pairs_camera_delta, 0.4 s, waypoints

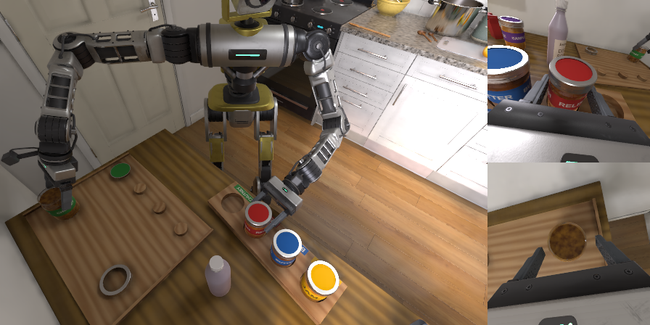R -532 91 666, -32 83 46, -75 -52 41, 98. L 42 157 656, -74 63 -23, -65 -60 47, 69. Base. Camera 674, 4 -65 -76

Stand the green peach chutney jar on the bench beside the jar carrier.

R: position x=-9 y=+25 z=+14 rotation rx=-0.2 ry=+0.0 rz=+0.0 | L: position x=+0 y=+5 z=+6 rotation rx=-0.2 ry=+0.0 rz=+0.2 grip=-10 | base forward=+0 left=+0 turn_left=+0.0
